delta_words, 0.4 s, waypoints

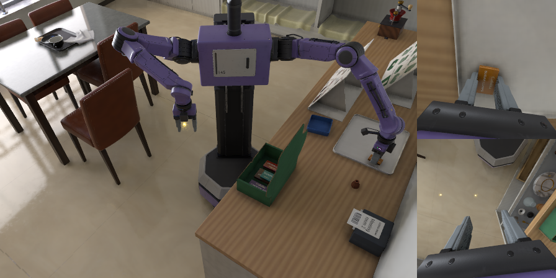R -150 987 1059, 1 100 0, 100 -1 -5, 59. L 700 1156 984, 0 100 0, 67 0 74, 35. Base. Camera 1174, -4 71 71, 100 6 0

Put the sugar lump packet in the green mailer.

R right 1 near 1 tipaway 0 L left 5 up 25 away 2 tipaway 0 close 10 B500500500
